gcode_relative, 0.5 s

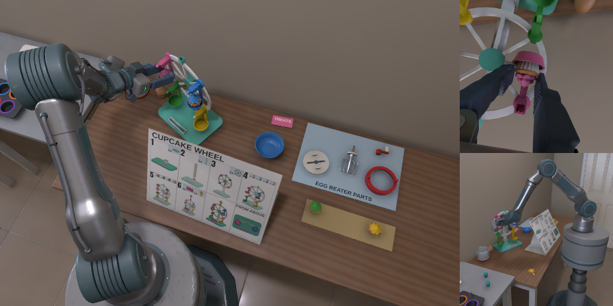R 658 239 229, 82 -31 -47, 39 92 8, 40. Base. Camera 41 -287 1161, 39 19 -90, 37 -93 -3

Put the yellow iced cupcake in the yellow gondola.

G91 G1 X-1.2 Y1.7 Z1.4 A0.0 B0.0 C0.0 S51.0
